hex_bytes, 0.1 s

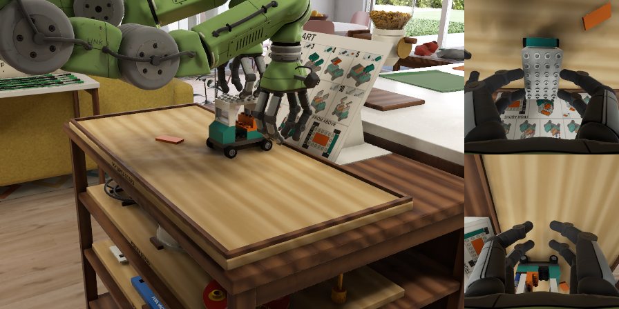R 104 301 976, 0 100 0, -83 0 -56, 26, tips 19 -21 147, 18 21 147, -18 20 146, -18 -21 147. L 23 254 1124, -2 100 2, -53 -3 85, 52, tips 19 34 136, 18 -34 135, -18 -34 134, -18 35 135. Base. Camera 404, 0 34 94, 100 -1 0

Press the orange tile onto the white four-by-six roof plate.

800800800800800800CB780080080080080080080080080080080080081781E77A8217F881992280080E801800800800800800800800800800800800800
